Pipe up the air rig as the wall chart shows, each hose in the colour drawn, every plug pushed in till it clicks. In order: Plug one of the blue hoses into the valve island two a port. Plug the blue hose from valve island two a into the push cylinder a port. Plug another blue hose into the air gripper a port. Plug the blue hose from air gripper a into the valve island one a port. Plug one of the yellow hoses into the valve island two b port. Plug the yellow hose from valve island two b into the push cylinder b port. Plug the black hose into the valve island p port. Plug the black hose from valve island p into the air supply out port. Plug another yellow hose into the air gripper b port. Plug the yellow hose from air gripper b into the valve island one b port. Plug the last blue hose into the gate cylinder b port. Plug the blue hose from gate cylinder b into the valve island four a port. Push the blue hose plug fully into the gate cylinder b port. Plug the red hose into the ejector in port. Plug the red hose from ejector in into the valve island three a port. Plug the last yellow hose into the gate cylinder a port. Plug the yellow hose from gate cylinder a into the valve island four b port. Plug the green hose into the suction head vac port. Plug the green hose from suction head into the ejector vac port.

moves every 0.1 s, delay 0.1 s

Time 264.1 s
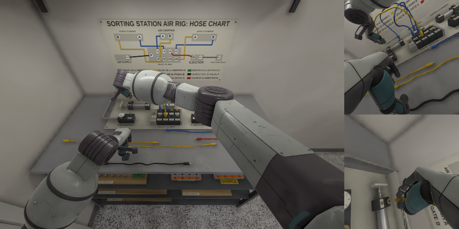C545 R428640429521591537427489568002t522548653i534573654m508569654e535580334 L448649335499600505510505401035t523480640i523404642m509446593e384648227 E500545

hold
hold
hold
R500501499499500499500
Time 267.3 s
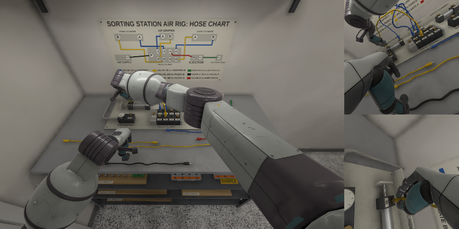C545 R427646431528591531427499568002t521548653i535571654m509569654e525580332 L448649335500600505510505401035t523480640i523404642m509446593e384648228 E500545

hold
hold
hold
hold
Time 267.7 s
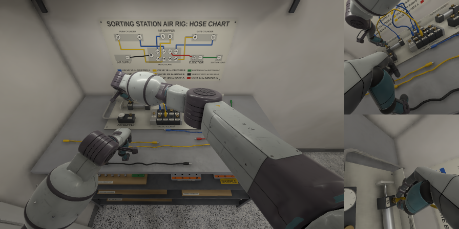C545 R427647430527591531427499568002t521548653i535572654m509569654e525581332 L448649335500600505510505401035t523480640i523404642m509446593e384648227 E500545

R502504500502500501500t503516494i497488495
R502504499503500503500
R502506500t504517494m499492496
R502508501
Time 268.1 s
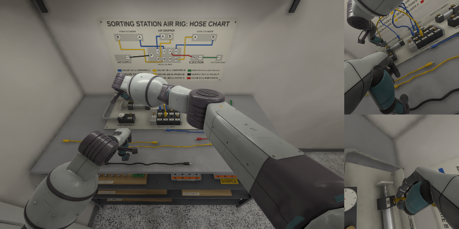C545 R427647430525591534427495568002t521548652i534571654m509568654e528582333 L448649335500600505510505401035t523480640i523404642m509446593e384648227 E500545

R501510501
R501511501
R501513502
R502514502
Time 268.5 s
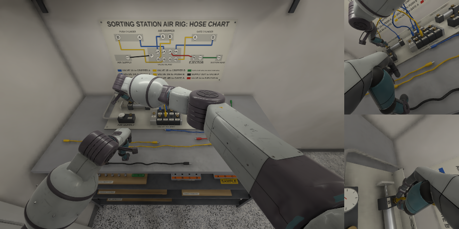C545 R427648430525591534427494568001t521548652i534571654m508567653e528583333 L448649335500600505510505401035t523480640i523404642m509446593e384648228 E500545

Rt503519493i498492498m500493497
hold
hold
R503511503499501501500
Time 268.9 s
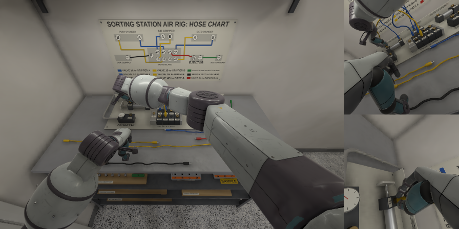C545 R427649430524591534427494568000t520549652i534571654m508567653e528583333 L448649335499600505510505401035t523480640i523404642m509446593e384648228 E500545

R503511503499501502500t504519493i498491497
hold
R503512503499500500500
R503513503
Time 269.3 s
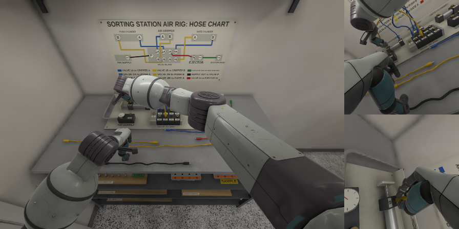C545 R427649430522591534427492568000t520549652i534571654m508567653e529584333 L448649335499600505510505401035t523480640i523404642m509446593e384648228 E500545

hold
R502514502
hold
R502514503
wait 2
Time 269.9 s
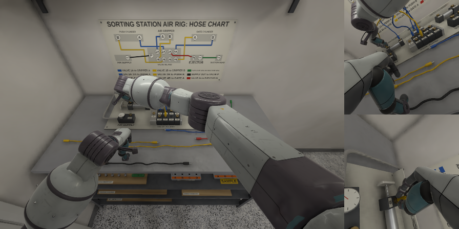C545 R427649430522592534427492568000t519550652i534571654m508566653e529584333 L448649335499600505510505401035t523480640i523404642m509446593e384648228 E500545

R502510502
R503507502
R503505502t504516494m500494497
R503503502
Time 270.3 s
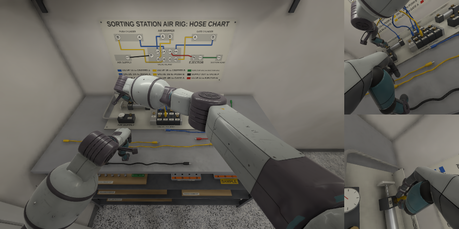C545 R427649430522592534427492568000t519550652i534572654m508566653e530584332 L448649335500600505510505401035t523480640i523404642m509446593e384648228 E500545

R503501501
R503500501
R503499501
hold
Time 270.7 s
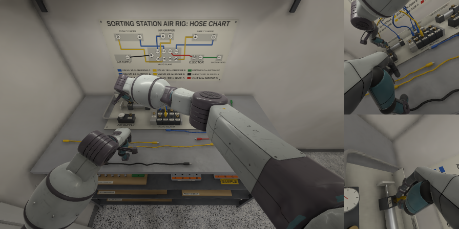C545 R428649429522592533427493568000t520550652i535572654m508567653e531584332 L448648335500600505510505401035t523480640i523404642m509446593e384648227 E500545

R502499501t503515495i497491497m500494497
hold
hold
Rt502515495
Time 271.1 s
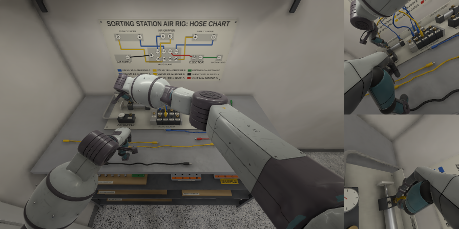C545 R428648429522592533427493568000t521550652i534573655m509567653e531584332 L448648335500600506510506401035t523480640i523404642m509446593e384648228 E500545

Rt501515495
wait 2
R504502502499500503500t501516494i497489496
R505504502497500506500m499493496
R505506502497501506500
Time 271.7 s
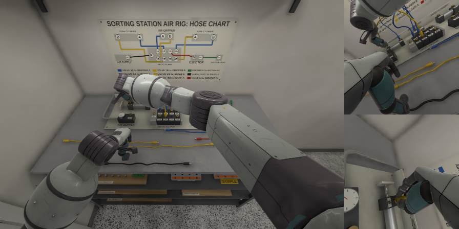C545 R428648429521592533427492568000t521550652i534573655m509567654e532584332 L448648335500600505510505401035t523480640i523404642m509446593e384648228 E500545

R504509502498501504500
R503511502499500502500i498489496
R503514502499500501500e502503500
R503515503499500501500e501504500
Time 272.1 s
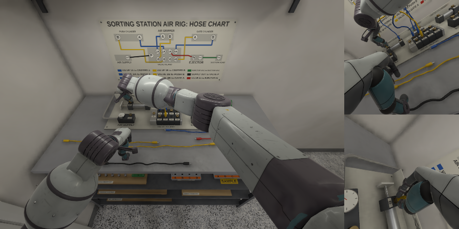C545 R428649430514594530428489568000t519551652i534573654m508566653e534586333 L448649335500600505510505401035t523480640i523404642m509446593e384648228 E500545

R504515503498501502500e502506499
R505515503497501502500t505516494
R504513504497501502500
hold
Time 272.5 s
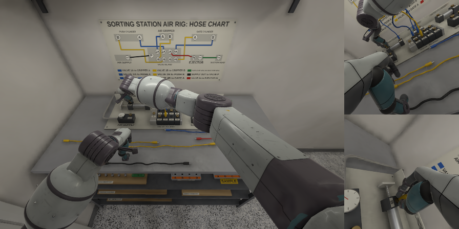C545 R428651430511595529428488569000t518552651i535572654m508565652e534586333 L448649335499600505510505401035t523480640i523404642m509446593e384648228 E500545

hold
hold
hold
R503506503t503507498i499495499m500498500
R503502503t500501500i500499500m500500501
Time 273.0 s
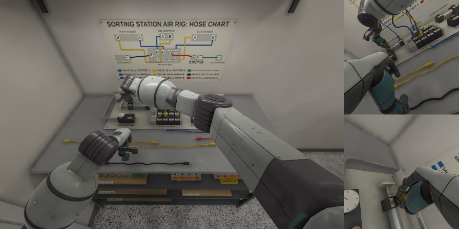C545 R428651430509596527429487569000t518553651i535572654m508565652e535587333 L448649335499600505510505401035t523480640i523404642m509446593e384648228 E500545

R503501504t500499500i500501500m500501500
R503502503500500499500
Rt500499499m500501499
Ri499500500m500502500
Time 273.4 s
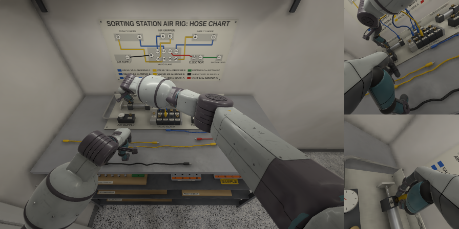C545 R428650429510596527429488569000t518551651i536575655m508566652e536586332 L448649334500600505510505401035t523480640i523404642m509446593e384648227 E500545

R502499502502500500500t500495500i499504499m500507500
R502496503503500501500t501491501i499505499m501511501
R501495504504500502500t503490502i498506499m501512502
R500494503504500502500i498503500m501506502
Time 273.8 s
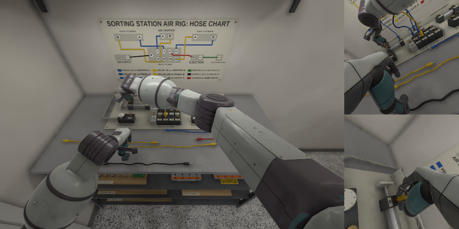C545 R429649430510595529429486569008t518546651i535579654m508572652e537586332 L448648335500600505510505401035t523480640i523404642m509446593e384648227 E500545

R499496502504500501500i499500501
R500496502504500501500t501498501i500497501
hold
Ri500497500
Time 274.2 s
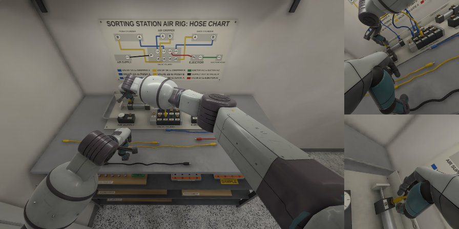C545 R428647432508593535429481568020t521539653i533581655m509578654e539587333 L448648335500600505510505401035t523480640i523404642m509446593e384648227 E500545

hold
hold
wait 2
R500502499
hold
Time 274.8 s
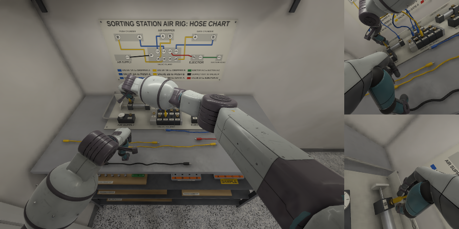C545 R429647432507593535429480567019t521538653i533578655m509578654e539587333 L448649335500600505510505401035t523480640i523404642m509446593e384648227 E500545

hold
hold
R499499500
R498498500
R498497499
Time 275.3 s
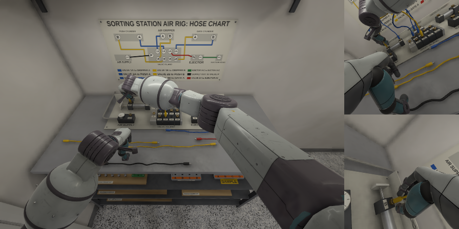C545 R428647432507593535429480567019t521538653i533578655m509578654e539587332 L448649335500600505510505401035t523480640i523404642m509446593e384648227 E500545

R498497499
hold
hold
hold
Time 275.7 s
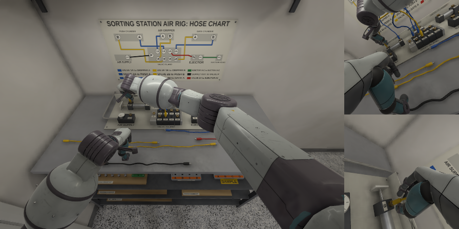C545 R428645431507593535429480567019t521538653i533578655m509578654e539587333 L448649335500600505510505401035t523480640i523404642m509446593e384648227 E500545

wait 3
R500500500
hold
hold
R500500500t503518496i497487495
Rt504522493
Rt504523492i498487495
Rt504525489i498487495
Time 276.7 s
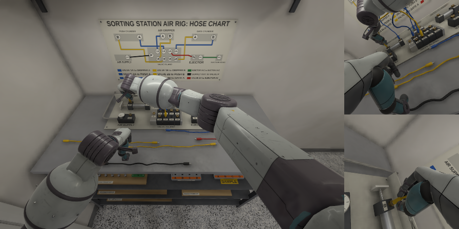C545 R428646431507593535429480567009t522546652i531574653m509578654e539587333 L448649335500600505510505401035t523480640i523404642m509446593e384648227 E500545

Rt504525489i498487495
Rt504524489
Rt505524489
hold
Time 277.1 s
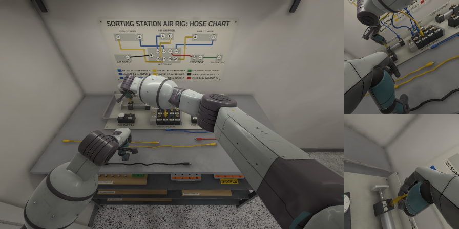C545 R428645431507593535429480567006t520551650i530576654m509578654e539587333 L448649335500600505510505401035t523480640i523404642m509446593e384648227 E500545

Rt507519491
hold
hold
hold
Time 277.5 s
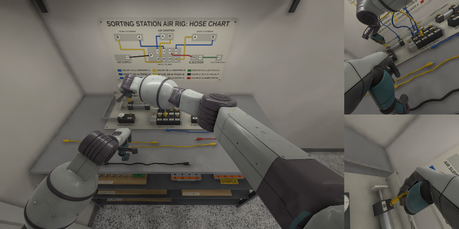C545 R428645432507593535429480567000t521562645i530572652m509578654e538586333 L448649335500600505510505401035t523480640i523404642m509446593e384648227 E500545

hold
R500501500t504504498i500492497m500499500
Rt500469509i503507503m500502501
R500500500t501464509i503507502
Rt501469508m500502500
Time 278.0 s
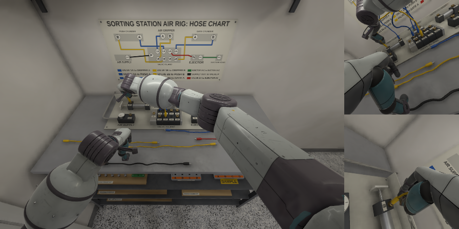C545 R428645432507593535429480567000t521558647i531572653m509578654e539586333 L448649335500600505510505401035t523480640i523404642m509446593e384648227 E500545

Rt501488502
Rt500504500
Rt499508499i501500500
hold
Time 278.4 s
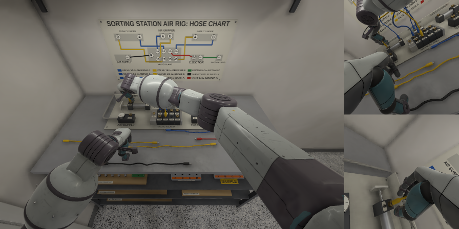C545 R428645432507593535429480567030t522529654i533579654m509580654e539586333 L448649335500600505510505401035t523480640i523404642m509446593e384648227 E500545

hold
hold
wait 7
R500503499
R500505499
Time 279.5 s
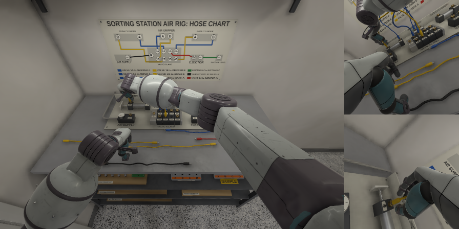C545 R428645432507593535429480567023t521536654i534579654m509580654e539586333 L448649335500600505510505401035t523480640i523404642m509446593e384648227 E500545

R500507498
R500505498
R501504499
hold
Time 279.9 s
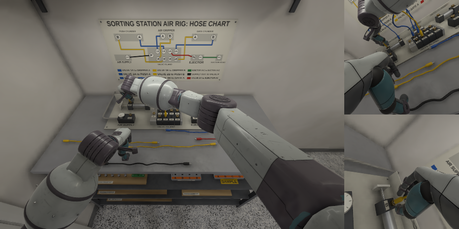C545 R428647431507593535429480567023t521536654i534579654m509580654e539588332 L448649335500600505510505401035t523480640i523404642m509446593e384648227 E500545

hold
hold
R499500500
R498500500
hold
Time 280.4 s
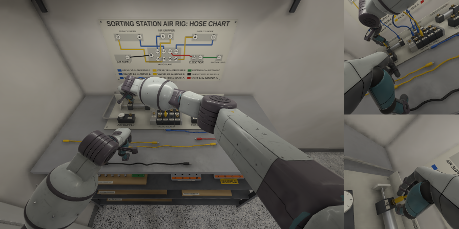C545 R428648431507593535429480567023t521536654i534579654m509580654e539588332 L448649335500600505510505401035t523480640i523404642m509446593e384648227 E500545

hold
hold
Rt502515498i496492498
hold
Rt502515498i497492498
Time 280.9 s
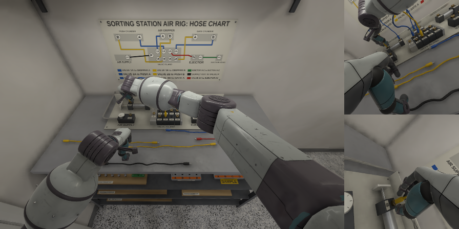C545 R427647431507593535429480567020t521538653i533577654m509580654e538588332 L448649335500600505510505401035t523480640i523404642m509446593e384648227 E500545

Rt502515497i499492499
Rt502517496i500493499
Rt502520494
Rt503521493
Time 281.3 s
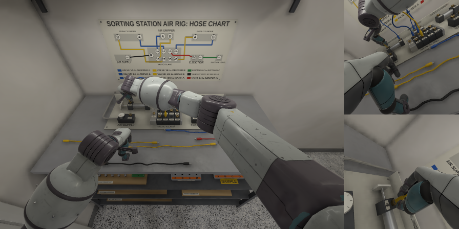C545 R428647431507593535429480567010t522548653i530576655m509580654e538588332 L448649335500600505510505401035t523480640i523404642m509446593e384648227 E500545

Rt503521492
Rt503521492
hold
hold
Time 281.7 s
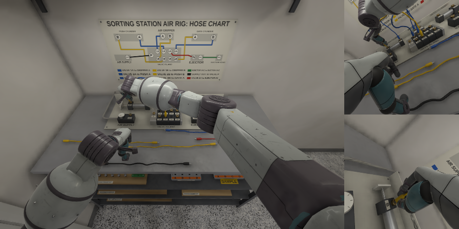C545 R428648431507593535429480567007t521551653i531578655m509580654e538588332 L448649335500600505510505401035t523480640i523404642m509446593e384648227 E500545

R501501499505500503500
R502502497509500506500e519514497
R503504495511500507500
R503504495511499507500
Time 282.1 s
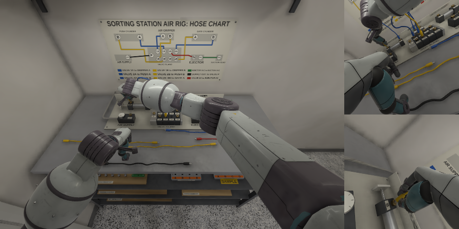C545 R428648430504591541430473566005t519554652i532580656m509580654e542591332 L448649335500600505510505401035t523480640i523404642m509446593e384648227 E500545

R502504497508499505500
hold
hold
hold
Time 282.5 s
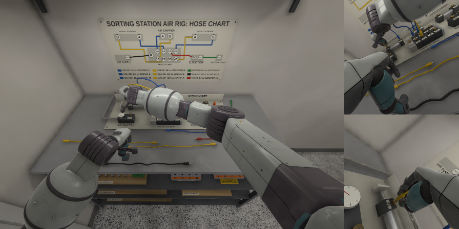C545 R428648429497586550432462562004t518556651i532581656m509580654e548597329 L448649335500600505510505401035t523480640i523404642m509446593e384648227 E500545

hold
R501503501500500504500t503499499
R503504501501500507500t505498499
R505506500500500509500t506499498
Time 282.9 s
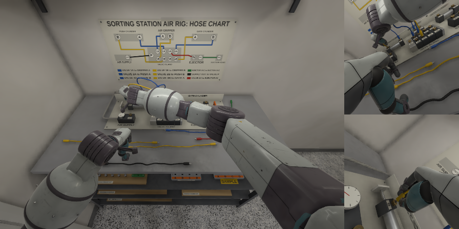C545 R428648430496586550432461562004t518555651i532580656m509580654e548598329 L448649335500600505510505401035t523480640i523404642m509446593e384648227 E500545

R504507500500500509500t508504497
R503505501500500506500t509509497
Rt509514497
hold
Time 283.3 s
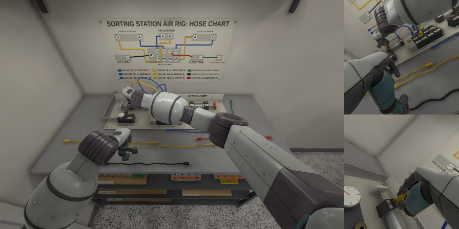C545 R429649429486585550437453562007t521550650i531576655m509580654e552604326 L448649335500600505510505401035t523480640i523404642m509446593e384648227 E500545

hold
hold
Ri499493499
Ri498481493
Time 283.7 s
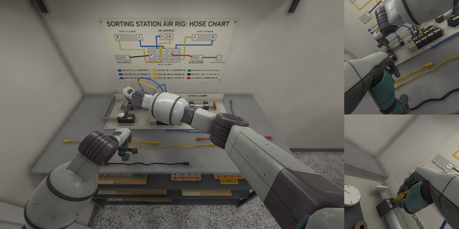C545 R430649430486585551437453562006t522553651i531579656m509580654e552604326 L448649335499600505510505401035t523480640i523404642m509446593e384648228 E500545

Ri498480493
hold
hold
hold
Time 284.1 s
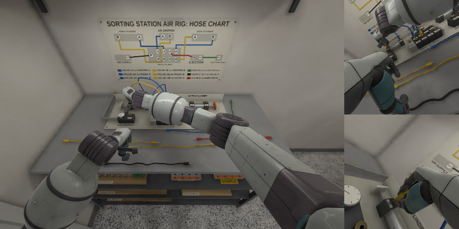C545 R430649429486585551437453562006t522553651i530578655m509580654e552604326 L448649335499600505510505401035t523480640i523404642m509446593e384648228 E500545

hold
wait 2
R498503503495500499500
R498502505491500498500e493477511
R497503507489500497500
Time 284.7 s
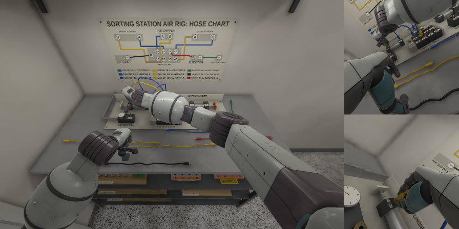C545 R430649430487587547437456564006t522553651i530578655m509580654e552603327 L448649335499600505510505401035t523480640i523404642m509446593e384648228 E500545

R497503506489499497500
R498504503492499498500
R499503501
hold
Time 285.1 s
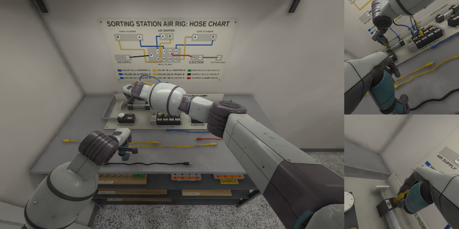C545 R430649431489592536435466568006t522552652i530576655m509580654e549593331 L448649335499600505510505401035t523480640i523404642m509446593e384648227 E500545

hold
hold
R499506500
R499508500
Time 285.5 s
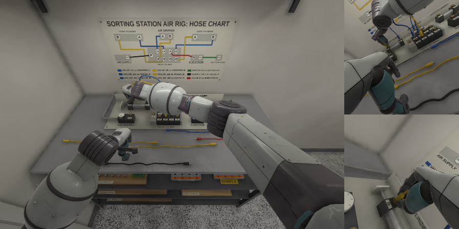C545 R429649431489593536435466568006t522551652i530576655m509580654e548593331 L448649335499600505510505401035t523480640i523404642m509446593e384648227 E500545

R499510500
R499512500
R499514500
R499515500
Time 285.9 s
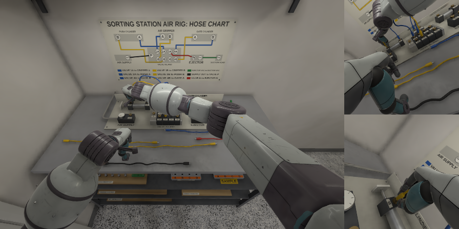C545 R429650432489592537435465568006t522552652i530577655m509580654e548594332 L448649335499600505510505401035t523480640i523404642m509446593e384648228 E500545

R499513500499500499500
hold
hold
hold
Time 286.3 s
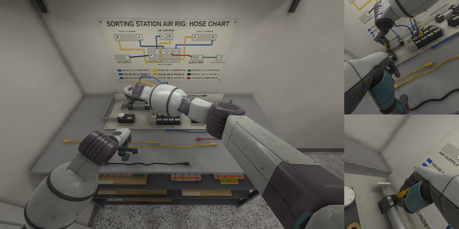C545 R430653432489593536436466568002t523555651i530576655m509580654e547594331 L448649335499600505510505401035t523480640i523404642m509446593e384648227 E500545

R497503498t505507498i500487496
R497501498t502502499i500496499
Rt500499500i500501500
R497501498m500501500
Rt501499500m500502500
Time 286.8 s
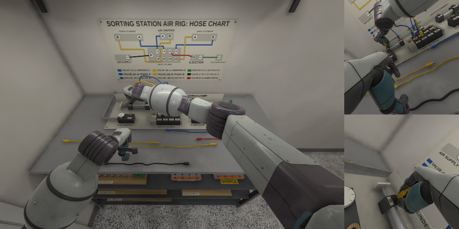C545 R430652431490593536435466569004t522554651i530578655m509580654e548594331 L448649335499600505510505401035t523480640i523404642m509446593e384648227 E500545

Ri500500499
R497501499500500499500t502497500i499502500m500504500
R495500498t502496500i499503500m500503500
R494498498501500497500t503496500i499503500m500501500
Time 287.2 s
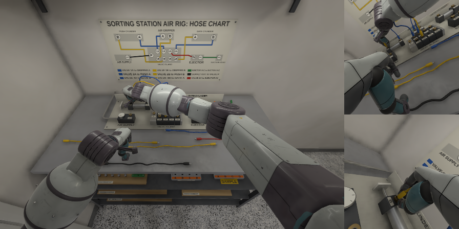C545 R430652431490593536435467568008t521552651i529579655m509582654e547594331 L448649335500600505510505401035t523480640i523404642m509446593e384648227 E500545

R494496498501500495500i500501500m500499500
R494493498501500493500i501499500m500498500
R493491498501500491500t503502499i501497500m500497500e487483505
R494490498502499490500t502503499m500497500
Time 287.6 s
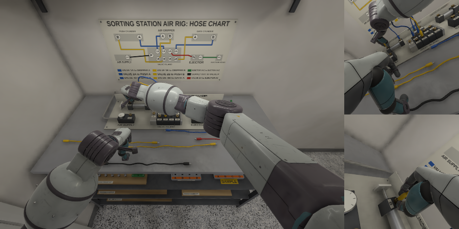C545 R428651431496593537433470568015t523547651i529581655m509583654e544592331 L448649335499600505510505401035t523480640i523404642m509446593e384648227 E500545

R495490499502499490500t502504499m500497500
R497492499501500491500t501505499
R497493500501500492500t500505499
R498495500t499505499
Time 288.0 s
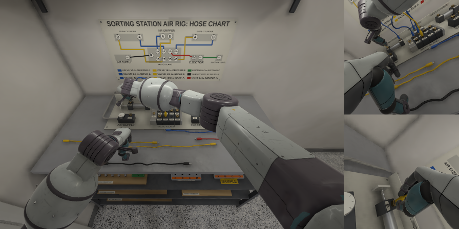C545 R427647430508591540429477567011t525548651i530579655m509579654e539586333 L448649335499600505510505401035t523480640i523404642m509446593e384648227 E500545

R500499500500500498500t499505499
R500500500
Rt499504499
hold
